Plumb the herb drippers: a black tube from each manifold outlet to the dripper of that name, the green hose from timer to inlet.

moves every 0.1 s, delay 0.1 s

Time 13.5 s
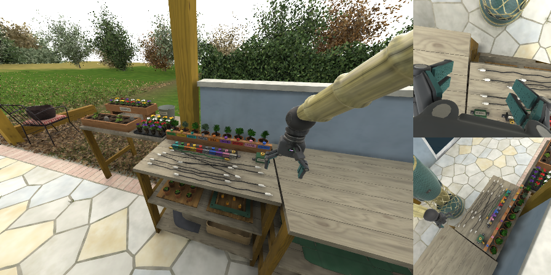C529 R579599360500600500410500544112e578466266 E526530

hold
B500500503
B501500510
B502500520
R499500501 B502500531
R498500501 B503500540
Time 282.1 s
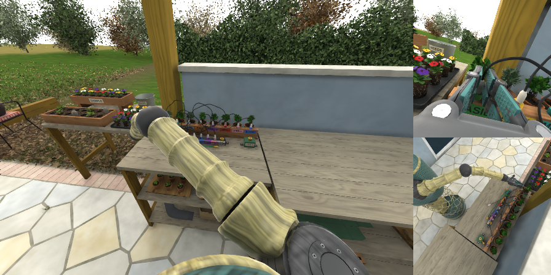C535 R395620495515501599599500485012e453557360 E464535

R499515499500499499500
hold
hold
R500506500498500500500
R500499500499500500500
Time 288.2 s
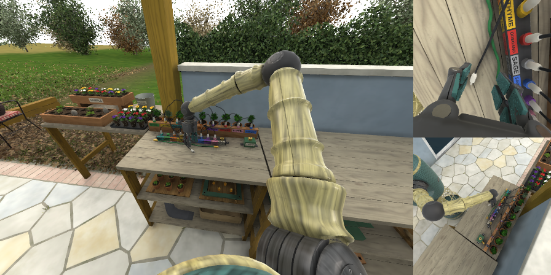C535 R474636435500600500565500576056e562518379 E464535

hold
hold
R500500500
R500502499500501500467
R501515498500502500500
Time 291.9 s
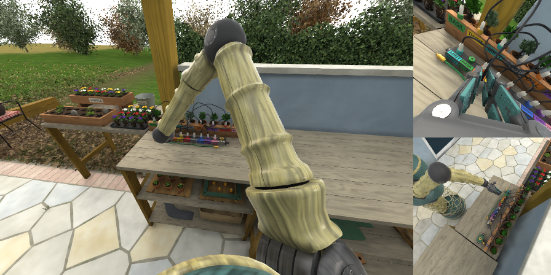C535 R438626444495551586597482517012e510502367 E464535

R478493508517508505500
R479494510517508505500
R481495513517508505500
R485497516517508505500
R489498519516507506500
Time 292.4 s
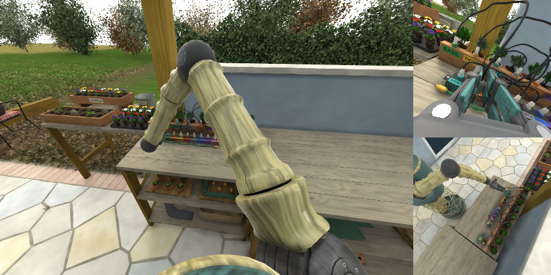C535 R425622451506519598600491496012e487517367 E464535

R495499526514506505500
R500501531511505503500e483528505
R502502524506503502500
R501500512
R502498504
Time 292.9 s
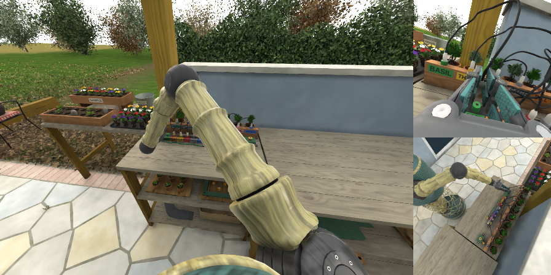C535 R424622464515500599599500485012e480528369 E464535

R501499501
hold
hold
hold
hold
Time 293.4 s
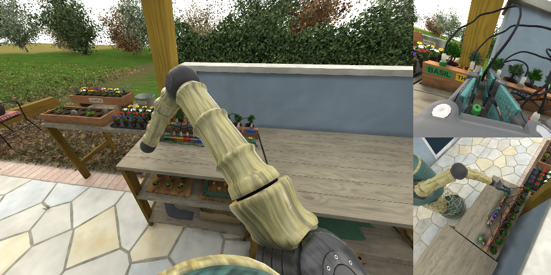C535 R424622465514500599599500486012e480528369 E464535

hold
R501499499
hold
hold
hold
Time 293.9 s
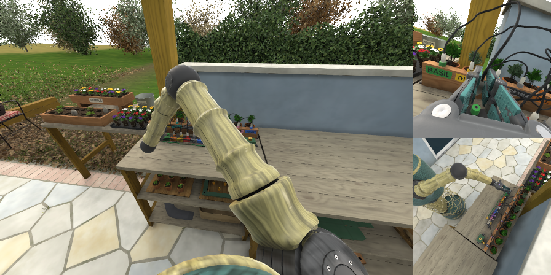C535 R424622465514500599599500486012e480528369 E464535

R505516498
R509529497
R507525502
R503513506
R502505504
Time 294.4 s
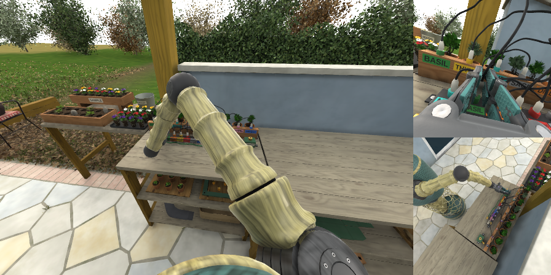C535 R427631465514500599599500486012e480533371 E464535

R502504502
R500503503
R497502503
R498507502
R500511500
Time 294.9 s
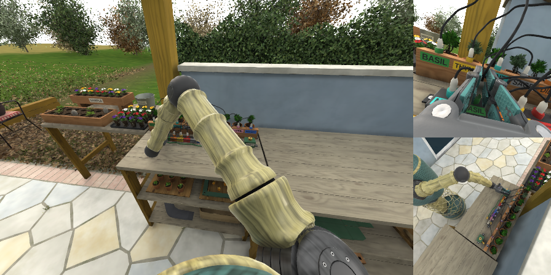C535 R427633467514500599599500486012e480537373 E464535

R501513499499500500500
R501517499
R501517498500500499500
R501513497502500499500e491509498
R501513499496500500500
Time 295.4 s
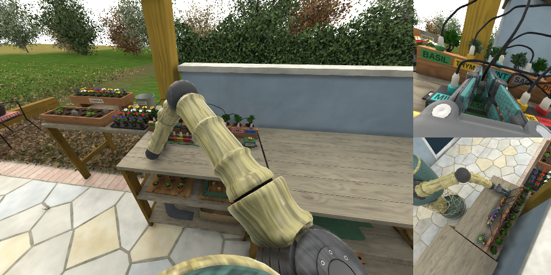C535 R426635467514496599599501486012e478540374 E464535

R501511501490500500500
R501504500493500500500
R501498499499500499500
R501496498
hold
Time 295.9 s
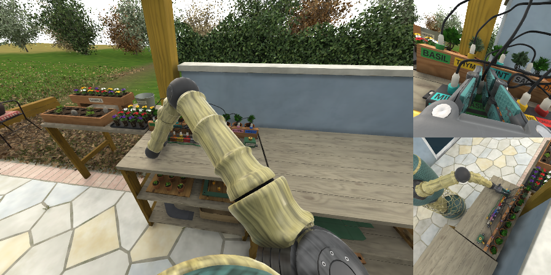C535 R427635467514501599599500486012e479537372 E464535

R501496498501501500500
hold
hold
hold
R501496498500500500513
hold
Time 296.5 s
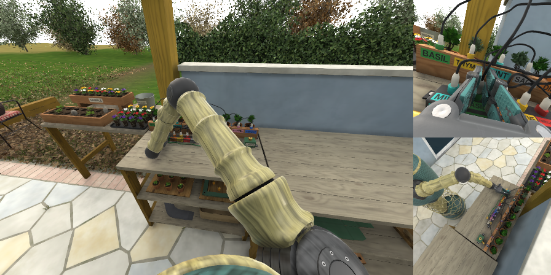C535 R427635467514500599599500486012e479537372 E464535

hold
hold
R499500497500500499531
R497495481499499499500
R494489465498497498500
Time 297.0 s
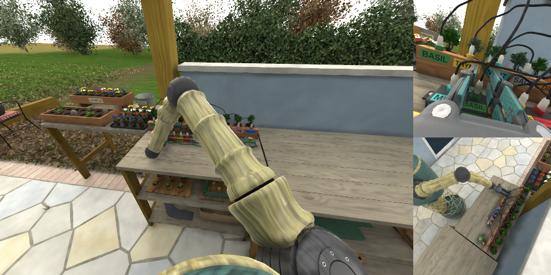C535 R427634465514501599599499486049e479535371 E464535

R494482464494494494500
R497479471490491491500e512456485
R504478475488490491500e520452485
R511480477488489491500
R520487481488489490500
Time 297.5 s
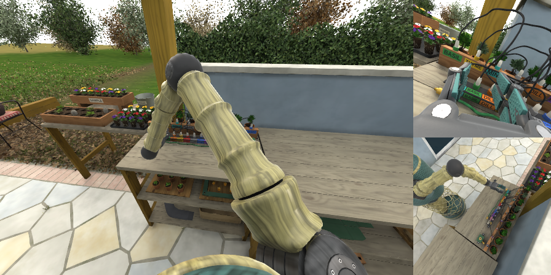C535 R426624448500515599599486502056e488512365 E464535

R528496486488489490500
R533502490488489491500
R534504491488489491500e540475496
R534504491488489490500
R534504490488489490500
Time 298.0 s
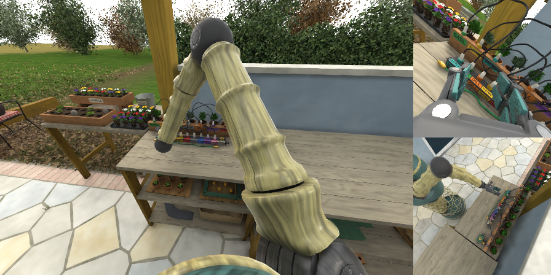C535 R440623441485536592593473525056e505499363 E464535

R534504491488490490500
R534504491488490490500
R534504491488489490500e531481489
R534504490487489491500e526481487
R534504491487490491500
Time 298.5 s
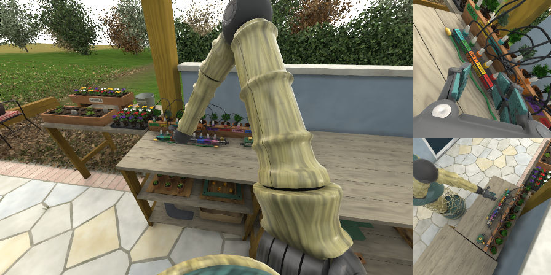C535 R461626435476561576577465553056e528486357 E464535

R534504491488489490500
R534504491488489490500
R534504491488490490500
R533504491488490490500
R533503492488489490500
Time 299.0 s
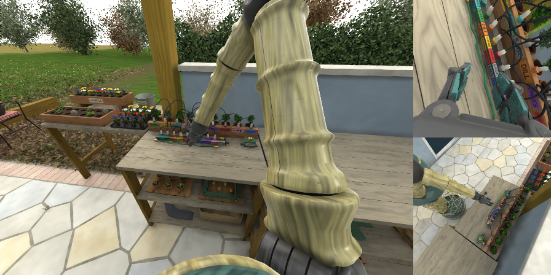C535 R480628430475580554557468575056e533479349 E464535

R534504493488489490500
R533505495488490490500
R530506500488490490500
R527506506489489490500
R523507511489489490500e479511509
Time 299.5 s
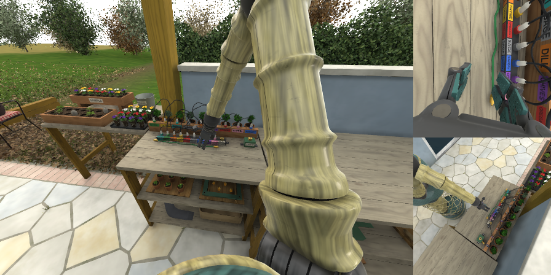C535 R497631427480593531537477590056e529477347 E464535

R520508515488489489500e477516513
R515507517488489489500e476519516
R512507519489490490500e477521518
R512508521491492492500e483522519
R513508521493493494500e490521518
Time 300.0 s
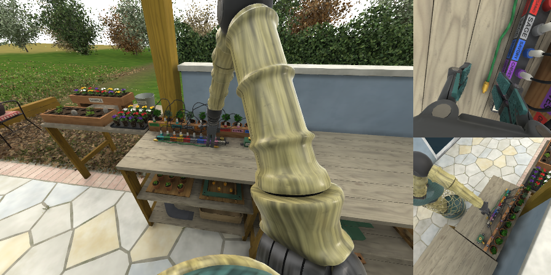C535 R507635435495600507514494599056e518485354 E464535

R509505513496496497500
hold
hold
hold
hold
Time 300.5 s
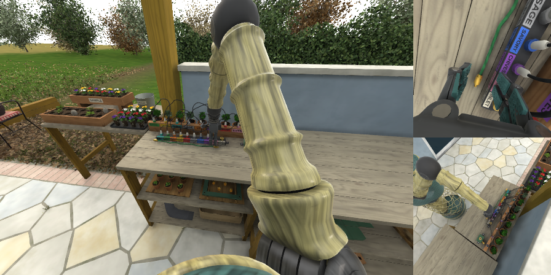C535 R511637441500600500507500600056e516491359 E464535

hold
R499500500
R499500500
hold
hold
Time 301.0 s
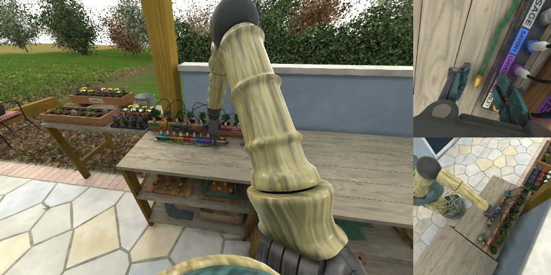C535 R511637441500600500507500600056e516491360 E464535

R502514499500507500470
R504526497500512500500
R503527498500508499500
R502527495498503500460
R501516501499501501475
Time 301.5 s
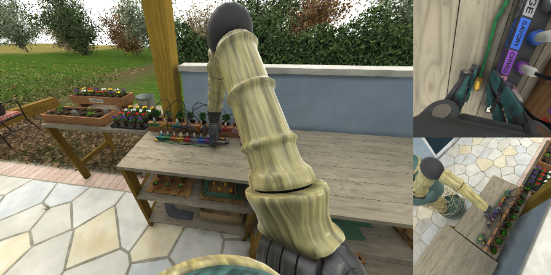C535 R512644441501600501518499598026e513496363 E464535

hold
hold
hold
R500502500500500500500
hold
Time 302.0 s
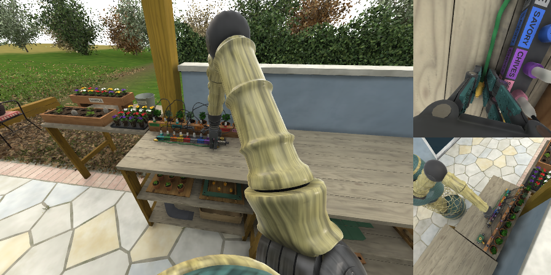C535 R512647441500600500519500598015e513497364 E464535

hold
R500489497504498500500
R500477494508497500500
R502472492512496500500
R505476491516494500500
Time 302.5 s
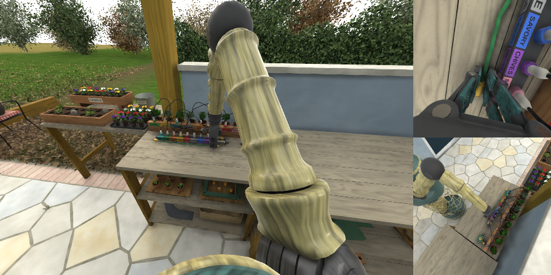C535 R512643439500600506517494598015e513492359 E464535

R510482491517494501500
R515487490517494501500
R518489488518494502500
R519491486518495503500
R521492486517495504500
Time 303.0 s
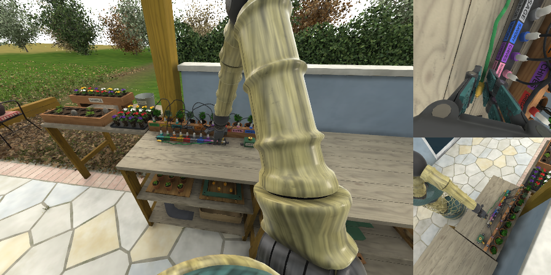C535 R518634434496593537507463593015e526479348 E464535

R522493486517495504500
R522493485517496505500e563500495
R522493484517496506500e567505495
R524492483517497507500e575511495
R525492482517498508500e577516493
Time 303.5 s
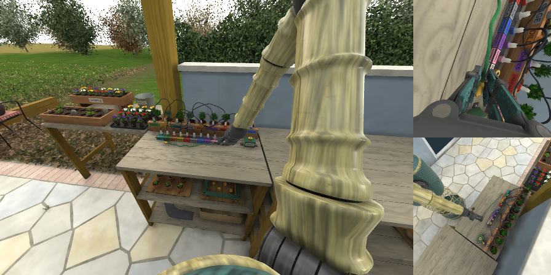C535 R531630426484575564504435576015e560476345 E464535

R526492482516498508500e565517491
R527492481516498509500e547515492
R527491480516499511500e535513495
R529491479515500512500e526512498
R531491479513502512500e518511500
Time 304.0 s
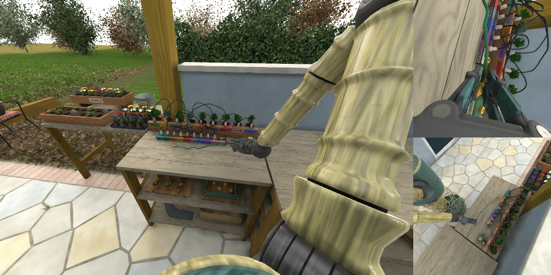C535 R545625415471548583514416553015e592484340 E464535

R532491479512503513500e511511505
R532491478512504514500e505511509
R531491479510504514500e502513511
R526493483507504512500e497510513
R521495488505504510500e493507514
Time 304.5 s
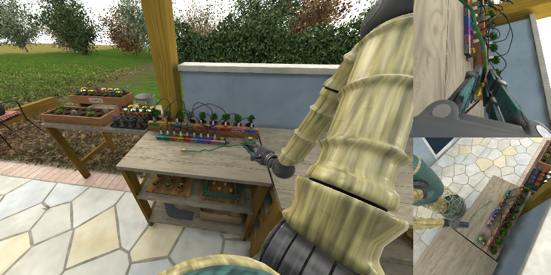C535 R563620402467518593540414531015e597490344 E464535

R518496491504504508500e491507514
R517495491504503508500e491507513
R517495492503504508500e491506512
R517495493502504508500e490506511
R517494494502504508500e489506511
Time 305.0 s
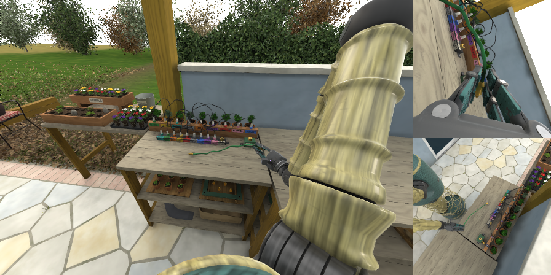C535 R572617397471508595554419523015e593493349 E464535

R516494495503504508500e492507511
R511495502502504508500e502505503
R507496510502504508500e510503497
R505496513502504509500
R504496514501504509500
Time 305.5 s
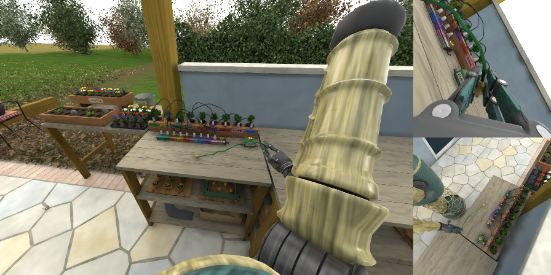C535 R580615397477500597568428515015e591495352 E464535

R500497515500504508500e499501501
R495499515500504508500e489503509
R493500515500504508500e496504506
R494500515500504508500e507504499
R495499514500504508500e511504496
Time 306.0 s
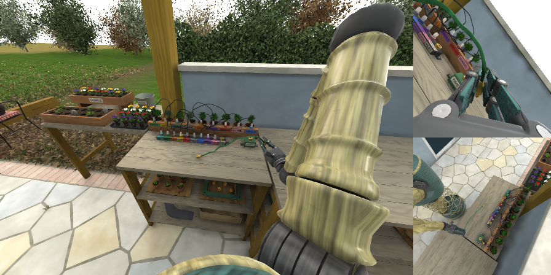C535 R580614405485496599579440509015e593496352 E464535

R494499514500504508500e510504497
R493499515500504508500e499503503
R494500514500504509500e490502508
R494500513500503509500e496502505
R494499513499503508500
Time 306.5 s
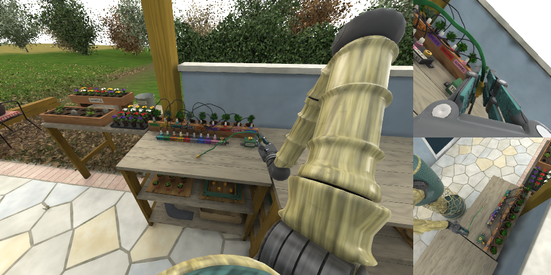C535 R576614414494494600589454502015e594498353 E464535

R495499513499504508500
R495500513499504509500
R495500514500503509500
R496500512500503508500
R498500507
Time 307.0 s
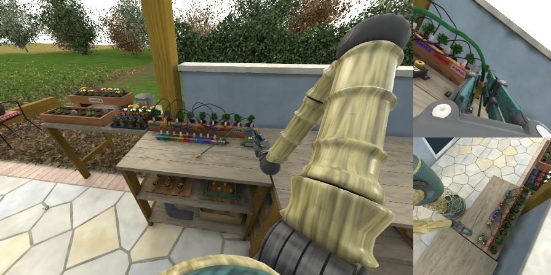C535 R573614423503494600595470496015e601502352 E464535

hold
hold
hold
hold
R500499499500500501500
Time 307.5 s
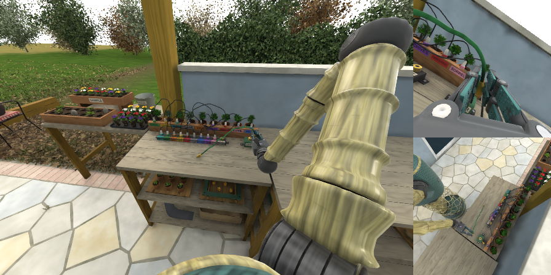C535 R573614424504494600596472495015e601502352 E464535

R499499502500501503500
R497500508499502505500
R497501515499504510500
R498502521498505514500e516511497
R500502527498505515500e516512498
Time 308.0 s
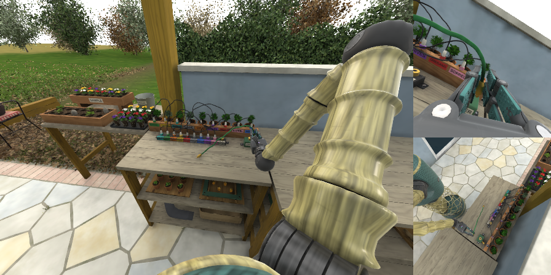C535 R572614427508496600598481492015e605504351 E464535

R501502531499504513500e514513500
R502502528499503509500e510511501
R502501518
R500499507
hold
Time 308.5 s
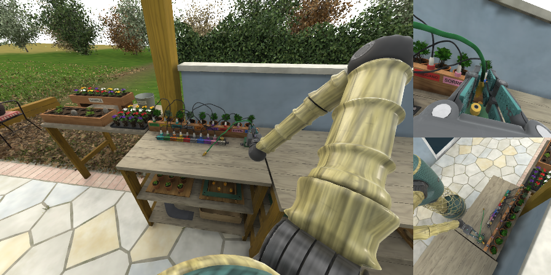C535 R573616442515500599599500485015e611510351 E464535

R499498499
R500499500
hold
hold
hold
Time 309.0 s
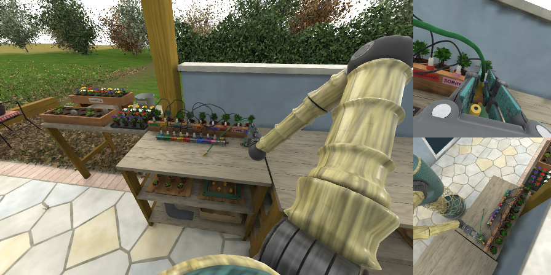C535 R573616442515500599599500485015e611510352 E464535

R499498498
hold
hold
hold
R504515499
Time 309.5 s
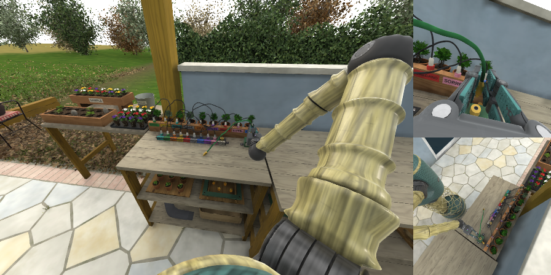C535 R573616442515500599599500485015e611510351 E464535

R507530498
R506526502
R503513506
R501504504
R500501501
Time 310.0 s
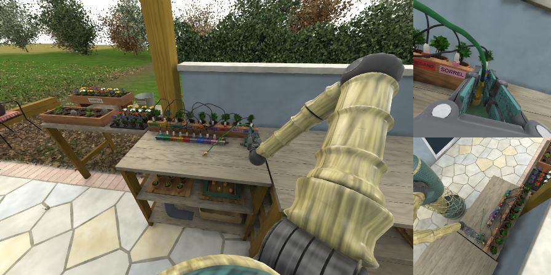C535 R575626443515500599599500485015e613519354 E464535

R498501501
R496501501
R498503500
R500504500
R500504500
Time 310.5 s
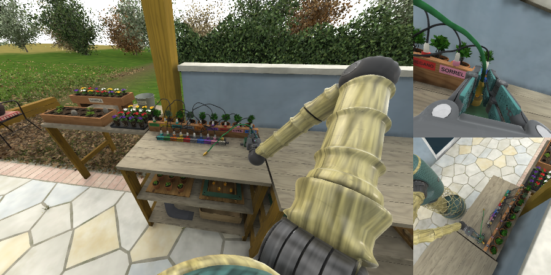C535 R576627445515499599599499485015e614521357 E464535

hold
R499503500
hold
R499504500
R500508499
R500512500
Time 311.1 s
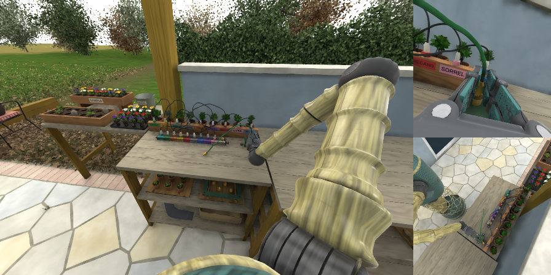C535 R576627445515499599599499485015e615522357 E464535

R500515500497499501500
R500518500
R500519499499500501500e502514506
R500516498501500501500
R500512500495500501500
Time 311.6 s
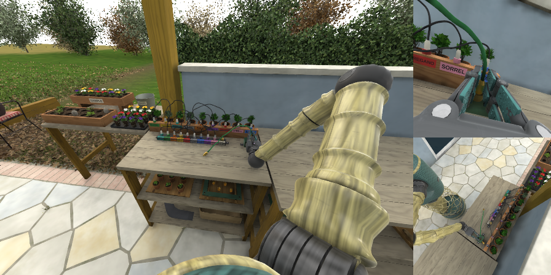C535 R576630445515495599599500485015e616526359 E464535

R500510501489499502500
R500510500492499502500
R500510499498500501500
hold
hold
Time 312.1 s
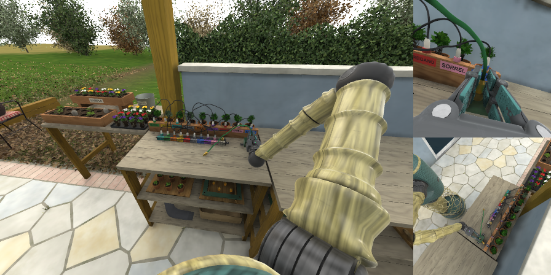C535 R576630445515499599599500485015e615524359 E464535

R499503499498500500500
R499498499499500500500
R499496499
hold
hold
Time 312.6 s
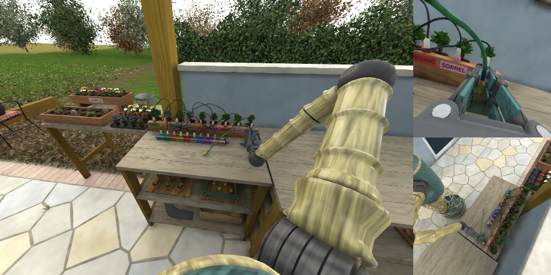C535 R575630444515501599599500485015e615523357 E464535

R499496499501500500513
hold
hold
hold
R498500491500500500528
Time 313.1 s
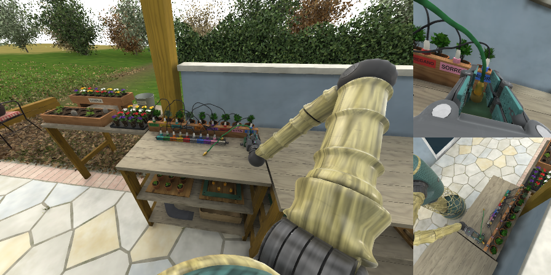C535 R575629444515500599599500485028e614523357 E464535

R497498477
R497491469
R496482468
R494473469
R494469469e488465483
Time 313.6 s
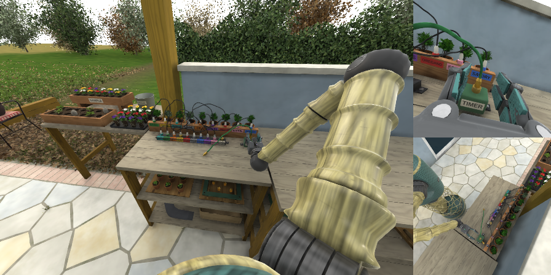C535 R573624431514500599599500486056e614517354 E464535

R496475476
R498488489
hold
hold
hold
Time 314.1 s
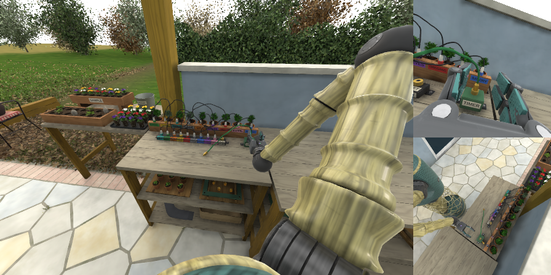C535 R573616423515500599599500485056e610505348 E464535

R482501497496505503500e485498510
R465504496492510506500e480502517
R458507496491513507500e491513518
R461507496491513508500e500522517
R463508497491512509500e500524518
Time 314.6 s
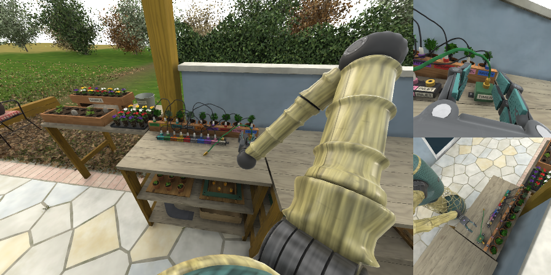C535 R559618422529513595595507470056e606508354 E464535

R462508498491512509500e494524520
R461507497491512508500e487521522
R461506496491511508500e481516522
R461506496491511508500
R462507496491512508500
